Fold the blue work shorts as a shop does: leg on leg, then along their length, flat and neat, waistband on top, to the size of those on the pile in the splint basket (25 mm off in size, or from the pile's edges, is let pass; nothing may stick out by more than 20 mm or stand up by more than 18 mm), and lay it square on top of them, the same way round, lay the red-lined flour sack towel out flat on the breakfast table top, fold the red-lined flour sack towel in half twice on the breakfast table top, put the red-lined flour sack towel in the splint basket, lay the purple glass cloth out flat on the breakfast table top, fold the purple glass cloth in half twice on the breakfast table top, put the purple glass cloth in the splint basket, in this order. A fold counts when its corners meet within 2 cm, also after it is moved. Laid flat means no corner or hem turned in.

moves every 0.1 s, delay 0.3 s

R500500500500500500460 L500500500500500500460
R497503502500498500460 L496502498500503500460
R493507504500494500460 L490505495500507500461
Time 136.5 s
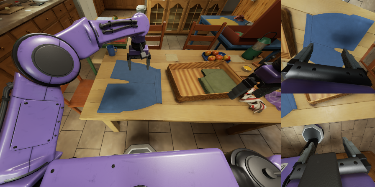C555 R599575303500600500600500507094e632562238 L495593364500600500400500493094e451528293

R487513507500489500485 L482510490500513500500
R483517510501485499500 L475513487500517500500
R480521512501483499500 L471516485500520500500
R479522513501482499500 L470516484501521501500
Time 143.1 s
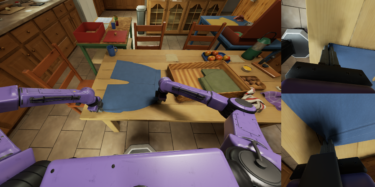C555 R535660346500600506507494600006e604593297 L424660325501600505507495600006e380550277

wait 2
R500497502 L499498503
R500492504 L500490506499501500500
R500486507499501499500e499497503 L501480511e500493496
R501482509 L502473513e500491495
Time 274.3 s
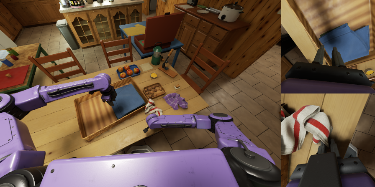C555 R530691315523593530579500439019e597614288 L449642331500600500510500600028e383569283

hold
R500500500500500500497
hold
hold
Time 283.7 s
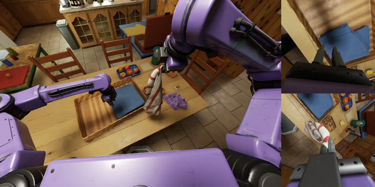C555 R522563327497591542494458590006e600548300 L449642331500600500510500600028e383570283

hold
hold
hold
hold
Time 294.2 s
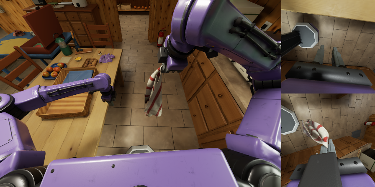C555 R522563327497590543493457590006e600548301 L449642332500600500510500600028e383570284

B506500534
L499500500 B507500541
L499500500 B509500549
R499500500 B510500555
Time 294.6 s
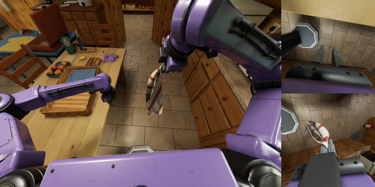C555 R522563327497590542493457590006e600548300 L449642331500600500510500600028e383569283

B511500562
B512500568
L499500499 B513500573
B513501577
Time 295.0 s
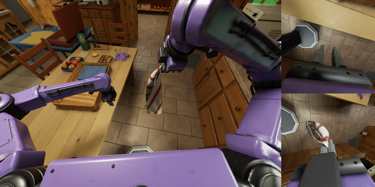C555 R522563327497590542493457590006e598548303 L449642331500600500510500600028e381569281

R499500500 B514501581
L499500500 B515501585
B516501587
L499500500 B516501590
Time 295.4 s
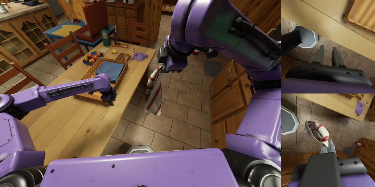C555 R522563327497591542493457590006e600548300 L449642331500600500510500600028e382569283

B516501591
B516501593
R499499499 B516501593
B516501593
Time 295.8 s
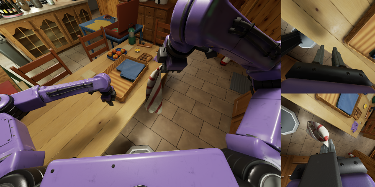C555 R522563327497591542493457590006e600548300 L449642331500600500510500600028e382569283

B516501591
B516501589
B515501586
B515501583
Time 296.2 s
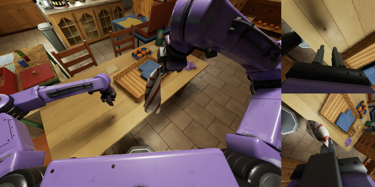C555 R522563327497591542493458590006e600548300 L449642331500600500510500600028e382569283

B514501580
B514501575
B512501570
B511501564
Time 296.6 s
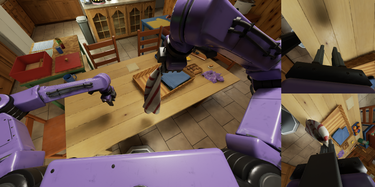C555 R522563327497591542493458590006e600548300 L449642331500600500510500600028e382569283

R501500499 B510501558
L501499499 B510501552
B508501545
R501500500 B507500538
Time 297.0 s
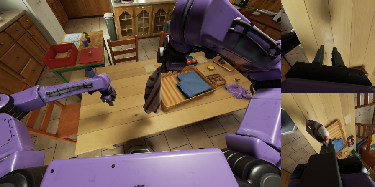C555 R522563327497591542493458590006e598548302 L449642331500600500510500600028e381569280

L501500500 B505500530
R502499499 B504500522
L501500500 B503500515
R502499499 L501500500 B502500507
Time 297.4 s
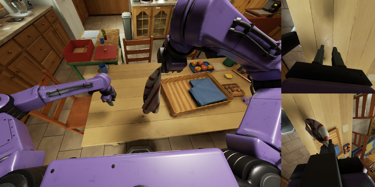C555 R522563327497591542493458590006e600548300 L449642331500600500510500600028e383569283

hold
hold
hold
hold
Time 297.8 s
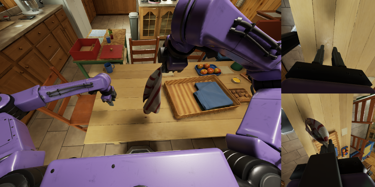C555 R522563327497590542493457590006e600548300 L449642331500600500510500600028e383569283

hold
hold
hold
hold
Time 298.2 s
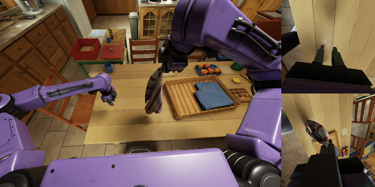C555 R522563327497590542493457590006e600548300 L449642331500600500510500600028e383569283

hold
hold
hold
hold
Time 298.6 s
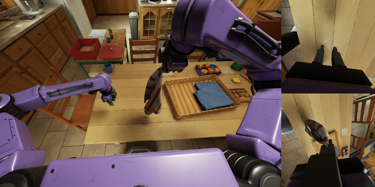C555 R522563327497590542493457590006e600548300 L449642331500600500510500600028e383569283

hold
hold
hold
hold
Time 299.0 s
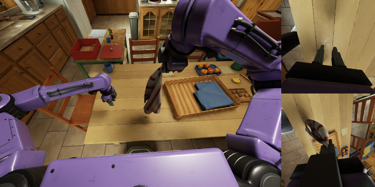C555 R522563327497590542493457590006e600548300 L449642331500600500510500600028e383569283

hold
hold
hold
hold
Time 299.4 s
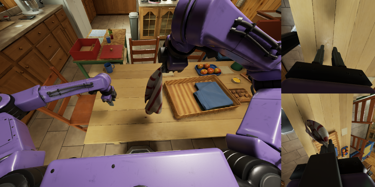C555 R522563327497590542493457590006e600548300 L449642331500600500510500600028e383569283

hold
hold
hold
hold
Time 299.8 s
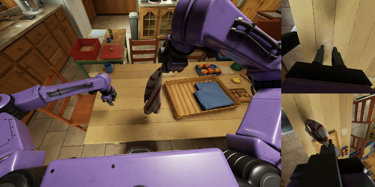C555 R522563327497590542493457590006e600548300 L449642331500600500510500600028e383569283

hold
hold
hold
hold
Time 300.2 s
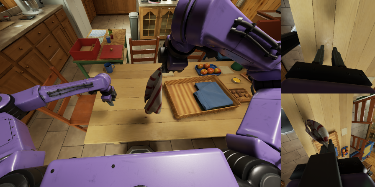C555 R522563327497590542493457590006e600548300 L449642331500600500510500600028e383569283

hold
hold
hold
hold
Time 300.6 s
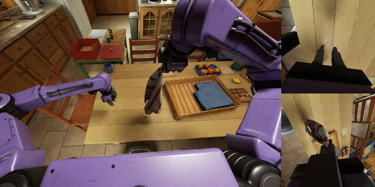C555 R522563327497590542493457590006e600548300 L449642331500600500510500600028e383569283

L504500498500499496529
L509500496500499491500
L515500494500498485500
L519500493500498482500
L520500492499498480500
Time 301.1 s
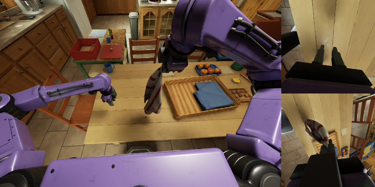C555 R522563327497590542493457590006e600548300 L449642331501600500509500600039e383570283

L521500492499498479500
L521499492499498479500
L521498491500497479500
L521498491500497479500e490515482
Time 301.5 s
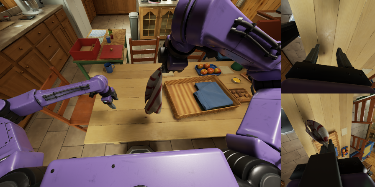C555 R522563327497590542493457590006e600548300 L455642329520598500507499600057e379572279

L520498492500497479500
L520498492500498479500
L520498492500498479500
L520497492499498479500
